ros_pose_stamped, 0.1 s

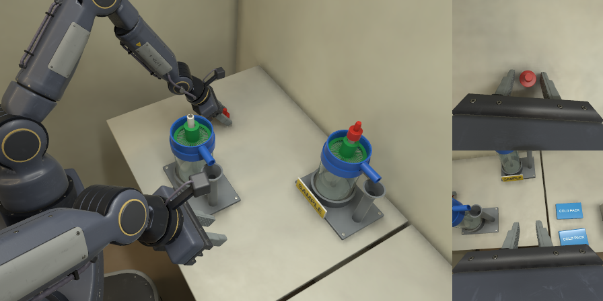R 413 -94 287, 59 18 -79, 28 -96 0, 30. L 555 416 18, 58 4 -81, 6 -100 0, 48. Base. Camera 362 -383 869, 15 61 -78, 97 -23 1
right_pose: {position: {x: 0.4133, y: -0.0941, z: 0.2873}, orientation: {x: -0.937, y: -0.135, z: -0.320, w: 0.048}}
right_gripper: {position: 0.0304}
left_pose: {position: {x: 0.5549, y: 0.4162, z: 0.0181}, orientation: {x: -0.951, y: -0.029, z: -0.307, w: 0.011}}
left_gripper: {position: 0.0478}
base: {forward: 0.0000, left: 0.0000, turn_left: 0.000}

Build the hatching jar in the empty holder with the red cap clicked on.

right_pose: {position: {x: 0.4136, y: -0.0942, z: 0.2872}, orientation: {x: -0.937, y: -0.135, z: -0.320, w: 0.048}}
left_pose: {position: {x: 0.5557, y: 0.4157, z: 0.0180}, orientation: {x: -0.951, y: -0.029, z: -0.307, w: 0.011}}
left_gripper: {position: 0.0199}
